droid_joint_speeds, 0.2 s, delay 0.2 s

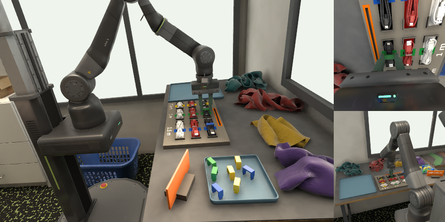R joints -9 46 83 0 50 99, 587 16 42, 0 0 -100, -100 -1 0, 28. Torso joints 422. Base. Camera 510 -841 433, -10 90 -41, 99 6 -11

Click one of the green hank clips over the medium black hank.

[0.00, -0.01, -0.01, 0.00, 0.02, 0.00, 1.00, -0.002, 0.000, 0.000, 0.00]
